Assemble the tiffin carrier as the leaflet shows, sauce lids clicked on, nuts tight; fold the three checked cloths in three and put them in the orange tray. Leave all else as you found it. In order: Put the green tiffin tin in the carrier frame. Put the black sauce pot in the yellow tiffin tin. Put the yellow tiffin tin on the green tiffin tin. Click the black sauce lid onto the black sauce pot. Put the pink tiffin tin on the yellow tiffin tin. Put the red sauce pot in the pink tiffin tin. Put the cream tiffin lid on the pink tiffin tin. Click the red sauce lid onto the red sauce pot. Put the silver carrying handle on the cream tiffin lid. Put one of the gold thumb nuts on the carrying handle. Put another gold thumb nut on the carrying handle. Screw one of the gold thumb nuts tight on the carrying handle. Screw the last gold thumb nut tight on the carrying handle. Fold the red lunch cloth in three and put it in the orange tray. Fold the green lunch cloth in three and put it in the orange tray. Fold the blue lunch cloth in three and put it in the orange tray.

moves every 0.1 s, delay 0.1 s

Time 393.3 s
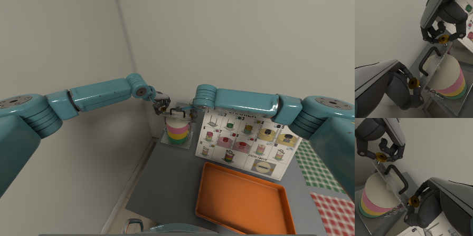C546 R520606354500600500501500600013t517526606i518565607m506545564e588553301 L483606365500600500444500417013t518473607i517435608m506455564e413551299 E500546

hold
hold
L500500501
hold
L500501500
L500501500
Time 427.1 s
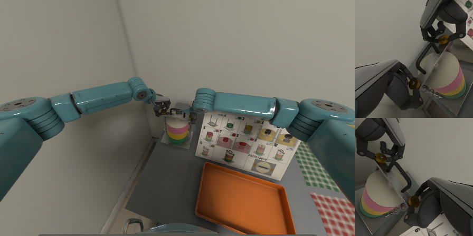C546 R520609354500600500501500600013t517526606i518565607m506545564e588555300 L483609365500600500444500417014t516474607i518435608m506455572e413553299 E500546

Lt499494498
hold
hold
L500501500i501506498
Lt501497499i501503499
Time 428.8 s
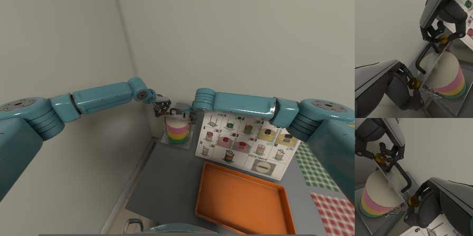C546 R520609354500600500501500600013t517526606i518565607m506545564e587555300 L483609365500600500444500417019t516477606i517430608m506456574e413553299 E500546

Li500505500
Lt500501500i500501500
Lt500499499i500502499m500500499
Lt501498498i501503498m500500497
hold
Lt501496499i501504499m500500497
Lm500500497
Lm500500497
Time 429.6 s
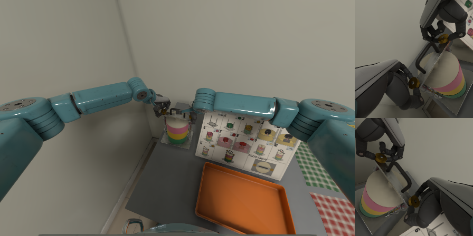C546 R520609354500600500501500600013t517526606i518565607m506545564e588555300 L482610365500600500444500417014t517474606i518434607m506456571e413553299 E500546

Lt500497499m500500497
Lm500500497
hold
Lm500500497
hold
hold
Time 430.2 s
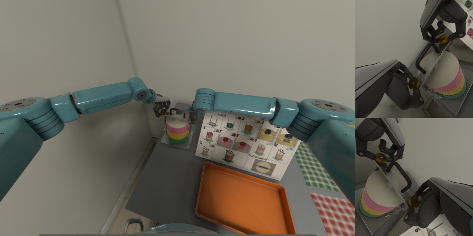C546 R520609354500600500501500600013t517526606i518565607m506545564e588555300 L482609365500600500444500417014t517474607i518434608m506456566e413553299 E500546

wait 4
Lt500498499i500501499m500500501
Lt500502500i500496500m500500502
Lt500503500i500495500m500500503
Lt501503500m500500503
Lt502501500i499498500m500500503
hold
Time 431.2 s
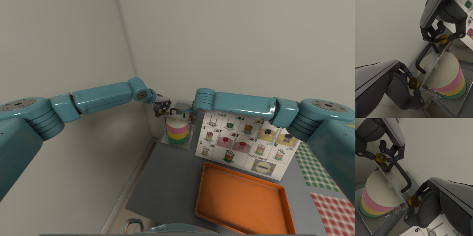C546 R520609354500600500501500600013t517526606i518565607m506545564e587555300 L483609365500600500444500417019t518477607i517429608m506456569e413553299 E500546

Li499501500m500500502
Lt500498500i500503500
Lt500495499i501507499
Lt500493499i501508499m500500501
Lt499493499i501507499
Lt498494499m500500501
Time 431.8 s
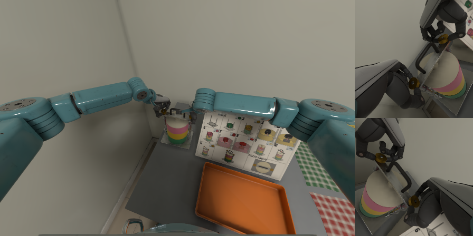C546 R520609354500600500501500600013t517526606i518565607m506545564e588555300 L483609365500600500444500417014t519474607i517434608m506456570e413553299 E500546

Lt497494498i502505498
Lt496494498i504505498
Lt495493498i505505498
Lt494493498i505506498
Lt495492498i505507498
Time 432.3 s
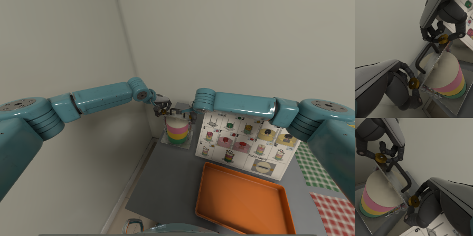C546 R520609354500600500501500600013t517526606i518565607m506545564e587555300 L483609365500600500444500417012t512473607i523435608m506456571e413553299 E500546

Lt496492498m500500501
Li502506499
Lt497499500i503500500
Lt496502500i504497500
Lt496503500i503496500
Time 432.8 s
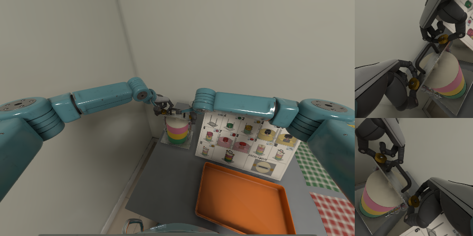C546 R520609354500600500501500600013t517526606i518565607m506545564e587555300 L483609365500600500444500417009t506471607i530437608m506456572e413553299 E500546

Lt501503500i499495500
Lt507504500i492495500
Lt513504500i487495500
Lt513503500i488497500
Lt509499500i493501500
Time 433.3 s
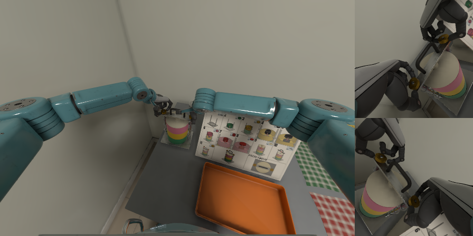C546 R520609354500600500501500600013t517526606i518565607m506545564e587555300 L483609365500600500444500417018t513476607i522430608m506456572e413553299 E500546

Lt504496499i498505499
Lt501493499i501508499
Lt499493499i501508499
Li501506499
Lt497494498
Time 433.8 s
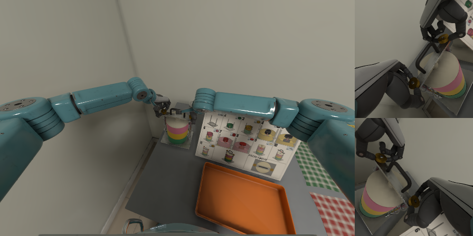C546 R520609354500600500501500600013t517526606i518565607m506545564e588555300 L483609365500600500444500417014t518474607i518434608m506456572e413553299 E500546

Lt496494498i503505498
Lt495494498i504505498
Lt495493499i505506498
Lt495492498i505507498
Lt496492498i504507498
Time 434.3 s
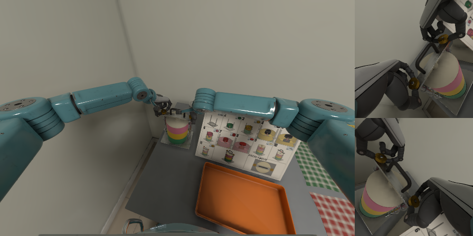C546 R520609354500600500501500600013t517526606i518565607m506545564e587555300 L483609365500600500444500417012t511473607i523435608m506456572e413553299 E500546

Lt497492498i503507498
Lt497498500i503502500
Lt496501500i503499500
Lt496503500i503496500
Lt499503500i501496500
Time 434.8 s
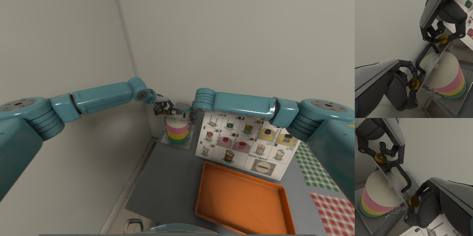C546 R520609354500600500501500600013t517526606i518565607m506545564e587555300 L483609365500600500444500417010t505471607i530437608m506456572e413553299 E500546

Lt505503500i495495500
Lt511503500i489495500
Lt514503500i487496500
Lt511501499i491499499
Lt506498499i496503499
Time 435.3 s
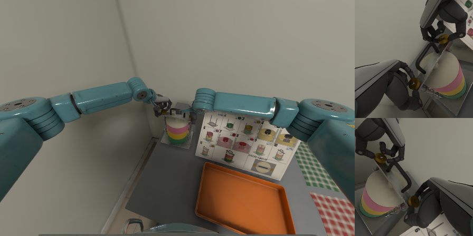C546 R520609354500600500501500600013t517526606i518565607m506545564e587555300 L483609365500600500444500417018t517476607i518430608m506456572e413553299 E500546

Lt502495499i500507499
Lt500493499i501508499
Lt499494499
Lt498494499
Lt497494499i502505498
Lt496494499i504505498
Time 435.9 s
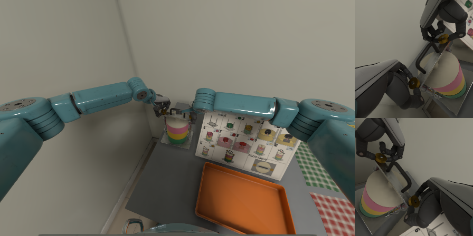C546 R520609354500600500501500600013t517526606i518565607m506545564e588555300 L483609365500600500444500417014t518474607i517434608m506456572e413553299 E500546

Lt495493498i505506498
Lt495493498i506507498
Lt495492498
Lt496492499i503507498
hold
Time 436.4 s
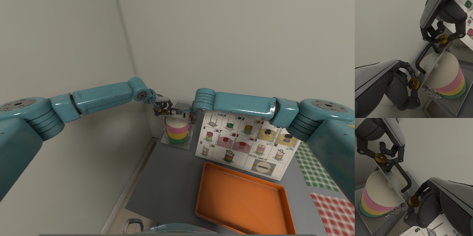C546 R520609354500600500501500600013t517526606i518565607m506545564e587555300 L483609365500600500444500417010t508472607i526436608m506456572e413553299 E500546

Lt497499500i503500500
Lt496503500i504497500
Lt498503500i503496500
Lt503504500i498495500
Rt501502499 Lt509504500i491495500
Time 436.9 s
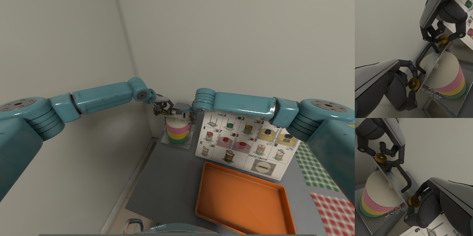C546 R520609354500600500501500600013t517526606i518565607m506545564e587555300 L483609365500600500444500417012t503472607i531435608m506456572e413553299 E500546

Lt513504500i487496500
Lt512502500i489498500
Lt507499499i494502499
Lt503496499i499506499
Lt501493499i501508499
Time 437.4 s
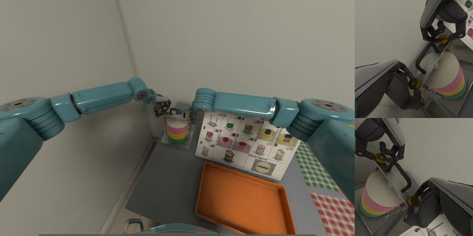C546 R520609354500600500501500600013t518527607i518565607m506545564e588555300 L483609365500600500444500417018t518476607i517430608m506456572e413553299 E500546

Lt499493499i501507499
hold
Lt498494498i502505498
Lt497494498i504505498
Lt496494498i505506498
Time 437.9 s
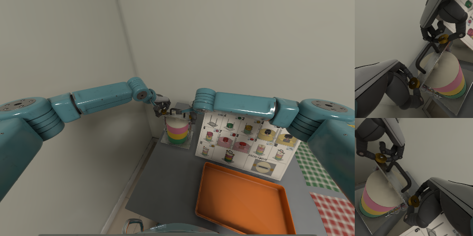C546 R520609354500600500501500600013t518527607i518565607m506545564e588555300 L483609365500600500444500417014t516474607i518434608m506456572e413553299 E500546

Lt495493498i505506498
Lt495492499i504507498
Lt495492499i503507498
Lt497492499i502507498
Lt497498500i503501500
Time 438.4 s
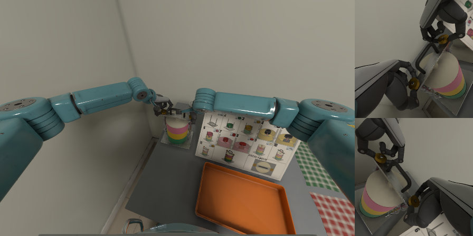C546 R520609354500600500501500600013t518527607i518565607m506545564e587555300 L483609365500600500444500417009t506471607i528437608m506456572e413553299 E500546

Lt497502500i504498500
Lt497503500i503496500
Lt501503499i500496499
Lt507504499i494495499
Lt512504500i488495500
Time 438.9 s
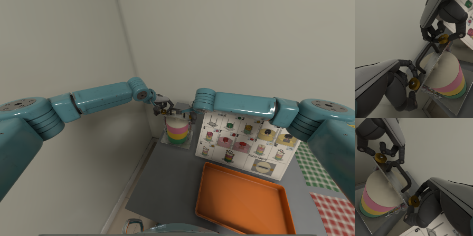C546 R520609354500600500501500600013t518527607i518565607m506545564e587555300 L483609365500600500444500417014t506474606i529433608m506456572e413553299 E500546

Lt513503500i487496500
Lt509500500i492500500
Lt505497499i497504499
Lt501494499i500508499
Lt501493499i501508499
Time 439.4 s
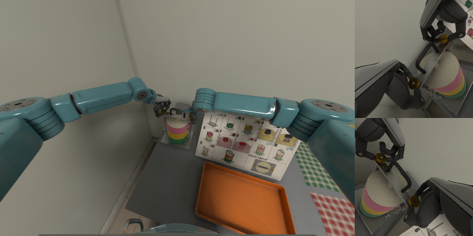C546 R520609354500600500501500600013t518527607i518565607m506545564e588555300 L482610365500600500444500417016t518475606i517432607m506456572e413553299 E500546

Lt499494499
Lt498494499
Lt497494498i503505498
Lt495494498i504505498
Lt495493498i506506498
Lt495493498i505507498
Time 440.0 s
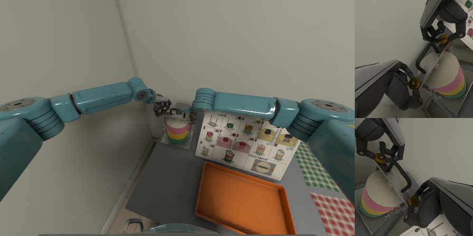C546 R520609354500600500501500600013t518527607i518565607m506545564e588555300 L483609365500600500444500417013t513473607i522434608m506456572e413553299 E500546

Lt496492498i504507498
Lt497492499i502507498
Li501506498
Lt497500500i503500500
Rt499502499 Lt496503500i504497500
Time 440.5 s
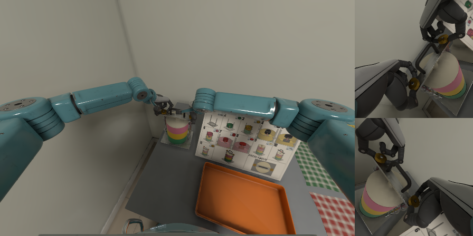C546 R520609354500600500501500600013t518527607i518565607m506545564e587555300 L483609365500600500444500417008t506470607i529438608m506456572e413553299 E500546

Lt498503500i502496500
L500501500t504504500i497495500
Lt510504500i490494500
Lt514504500i487495500
Lt511501500i489498500
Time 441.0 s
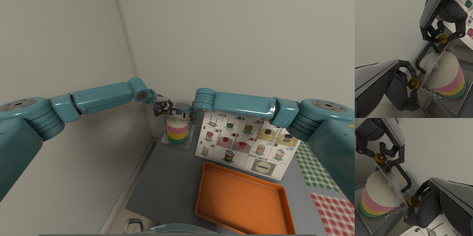C546 R520609354500600500501500600013t517527607i518565608m506545564e588555300 L483610365500600500444500417017t510475607i525431608m506456572e413553299 E500546

Lt507498499i495503499
Lt502495499i499507499
Lt501493499i501508499
Lt499494499i501507499
Lt498494499
Lt497494498i502505498
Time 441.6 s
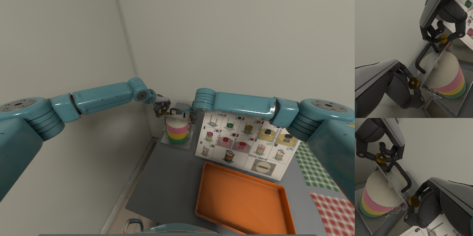C546 R520609354500600500501500600013t517527607i518565608m506545564e588555300 L483610365500600500444500417014t518474607i517434608m506456572e413553299 E500546

Lt496494498i504505498
Lt495493498i505506498
Lt494493498i505507498
Lt495492498i504507498
Lt496492499i503507498
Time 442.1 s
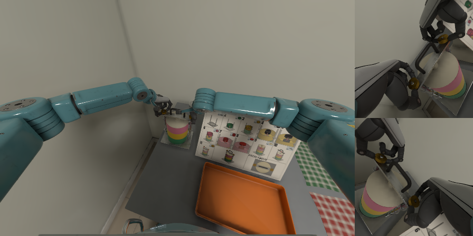C546 R520609354500600500501500600013t517527607i518565608m506545564e588555300 L483610365500600500444500417012t510473607i524435608m506456572e413553299 E500546

Lt498492499i502507498
Lt497499500i503501500
Lt497502500i504498500
Lt497503500i503496500
Lt501503500i499495500
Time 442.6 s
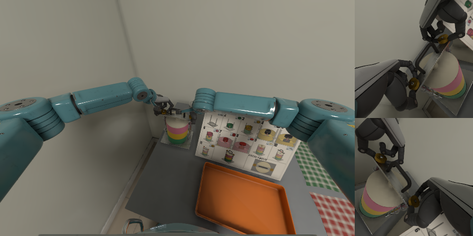C546 R520609354500600500501500600013t517527607i518565608m506545564e587555300 L483610365500600500444500417010t504472607i531436608m506456572e413553299 E500546

Lt508504500i493494500
Lt513504500i487495500
Lt513503500i488497500
Lt508500499i493501499
Lt504496499i498505499
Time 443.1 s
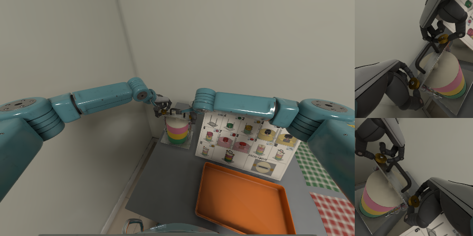C546 R520609354500600500501500600013t517527607i518565608m506545564e587555300 L483610365500600500444500417019t517476607i518429608m506456572e413553299 E500546

Lt501493499i500508499
Lt499493499i501508499
hold
Lt498494498i502505498
Lt497494498i503505498
Lt495494498i504506498
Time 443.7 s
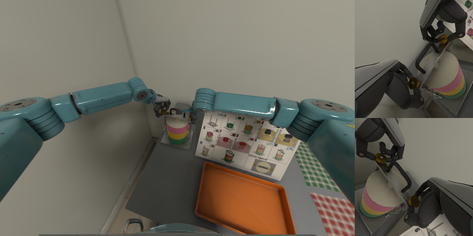C546 R520609354500600500501500600013t517527607i518565608m506545564e588555300 L483610365500600500444500417014t517474607i518434608m506456572e413553299 E500546

Lt494493498i505506498
Lt495492498i505507498
Lt496492499i504507498
Lt497492499i502507498
Lt497498500i503502500
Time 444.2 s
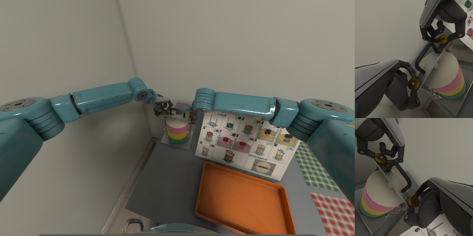C546 R520609354500600500501500600013t517527607i518565608m506545564e587555300 L483610365500600500444500417010t509472607i526436608m506456572e413553299 E500546

Lt496501500i503499500
Lt496503500i504497500
Lt499503499i501496499
Lt505503500i495495500
Lt512504500i489495500
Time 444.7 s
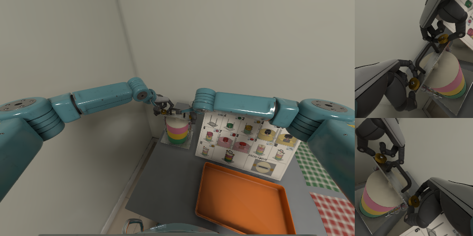C546 R520609354500600500501500600013t517527607i518565608m506545564e587555300 L483610365500600500444500417012t503473607i531435608m506456572e413553299 E500546

Lt514503500i487496500
Lt511501500i491499500
Lt505498499i496503499
Lt502494499i500507499
Lt500493499i501508499
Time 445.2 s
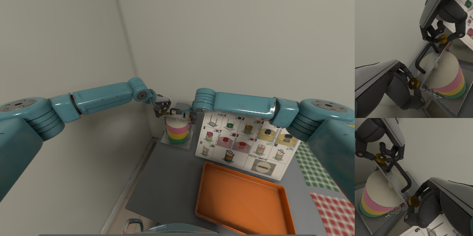C546 R520609354500600500501500600013t517527607i518565608m506545564e587555300 L483610365500600500444500417018t518476607i517431608m506456572e413553299 E500546

Lt499494499i501506499
Lt498494499
Lt497494498i502505498
Lt496494498i504506498
Lt495494498i505506498
Lt494493498i505507498
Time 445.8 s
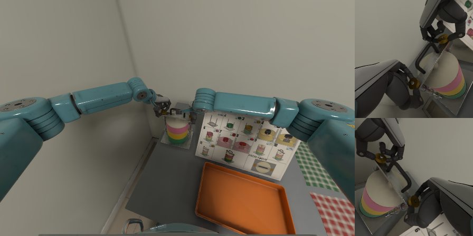C546 R520609354500600500501500600013t517527607i518565608m506545564e588555300 L483610365500600500444500417014t515474607i519434608m506456572e413553299 E500546

Lt495492499i504507498
Lt496492499i503508498
Lt498492499i502507498
Lt497499500i503501500
Lt497502500i504497500
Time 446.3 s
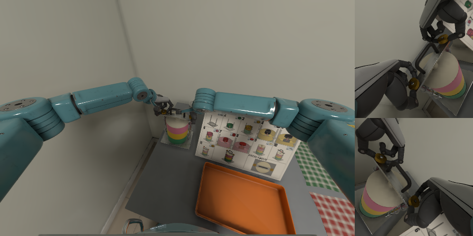C546 R520609354500600500501500600013t517527607i518565608m506545564e587555300 L483610365500600500444500417008t506470607i528438608m506456572e413553299 E500546

Lt498503500i502496500
Lt503504500i498495500
Lt509504500i491495500
Lt513504500i487495500
Lt512502499i489498499
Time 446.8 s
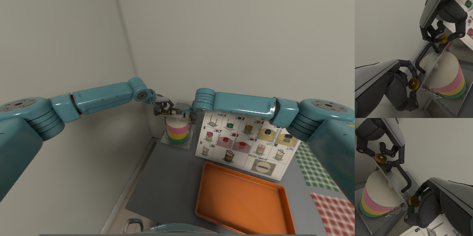C546 R520609354500600500501500600013t517527607i518565608m506545564e587555300 L483610365500600500444500417015t507474607i528432608m506456572e413553299 E500546

Lt507499499i494501499
Lt503496499i498506499
Ri500496499 Lt501493499i501508499
Lt499493499i501507499
hold
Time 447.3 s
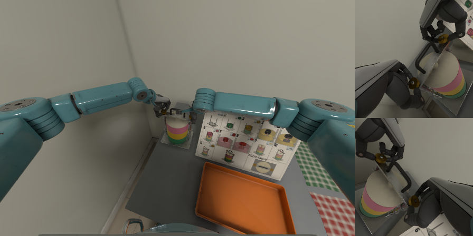C546 R520609354500600500501500600013t517527607i517565608m506545564e588555300 L483610365500600500444500417014t518474607i518434608m506456572e413553299 E500546

Lt498495499i502505499
Lt496494498i503506498
Lt495494498i505506498
Lt494493499i505507498
Lt495492499i505507498
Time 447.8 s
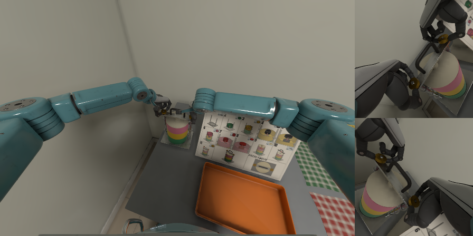C546 R520609354500600500501500600013t517527607i517565608m506545564e588555300 L483610365500600500444500417013t513473607i522434608m506456572e413553299 E500546

Lt496492499i503507498
Lt498492498i502507498
Lt498498500i503501500
Lt497502500i504498500
Lt496503500i503497500
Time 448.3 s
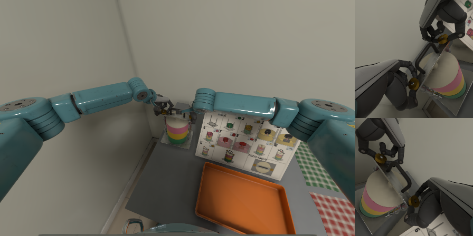C546 R520609354500600500501500600013t517527607i517565608m506545564e587555300 L483610365500600500444500417009t505470607i529437608m506456572e413553299 E500546

Lt500503499i500496499
Lt507504500i494495500
Lt513504500i488495500
Lt514503500i488496500
Lt509500500i492500500
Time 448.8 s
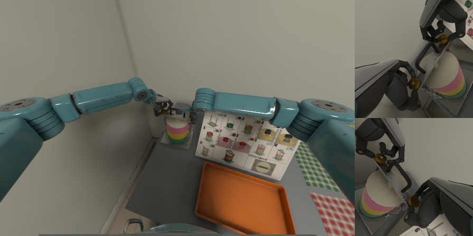C546 R520609354500600500501500600013t517527607i517565608m506545564e587555300 L483610365500600500444500417018t515476607i521430608m506456572e413553299 E500546

Lt504497499i497504499
Lt501494499i500508499
Lt500493499i500508499
Lt499494499i501506499
Lt498494499
Lt497494498i503505498
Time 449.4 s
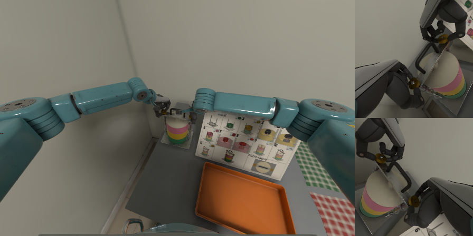C546 R520609354500600500501500600013t517527607i517565608m506545564e588555300 L483610365500600500444500417014t518474607i517434608m506456572e413553299 E500546

Lt495494498i504506498
Lt494493498i505506498
Lt495492499i505507498
Lt496492499i504507498
Lt497492499i503507498
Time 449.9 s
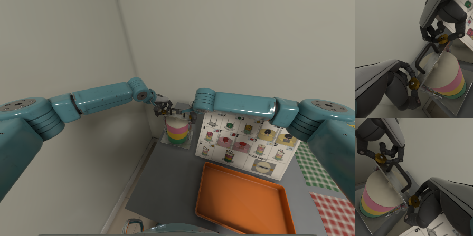C546 R520609354500600500501500600013t517527607i517565608m506545564e588555300 L483610365500600500444500417011t510472607i525436608m506456572e413553299 E500546

Li501507498
Lt496500499i503500499
Lt496503499i503497499
Lt498503500i502496500
Lt504504500i497495500
